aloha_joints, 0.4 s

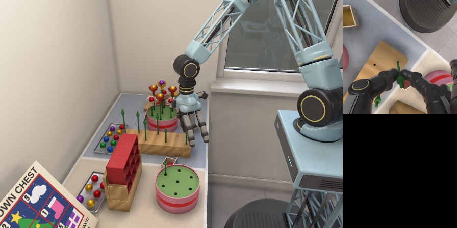R joints 55 35 58 127 -38 43 -96, 541 -49 143, -5 7 -100, -57 82 9, 0, tips 0 -13 175, 30 106 171, 0 10 178, -30 99 174. Torso joints 484. Base. Camera 473 820 786, 13 -83 -54, -99 -16 0
[0.967, 0.614, 1.006, 2.218, -0.671, 0.746, -1.673, 0.00, 0.000, -0.013, 0.175, 0.030, 0.106, 0.171, 0.000, 0.010, 0.178, -0.030, 0.099, 0.174, 0.484, 0.000, 0.000, 0.000]

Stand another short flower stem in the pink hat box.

[1.082, 0.517, 1.174, 2.187, -0.530, 0.869, -1.749, 0.00, 0.000, 0.000, 0.169, 0.030, 0.099, 0.175, 0.000, -0.012, 0.166, -0.030, 0.095, 0.177, 0.485, 0.000, 0.000, 0.000]
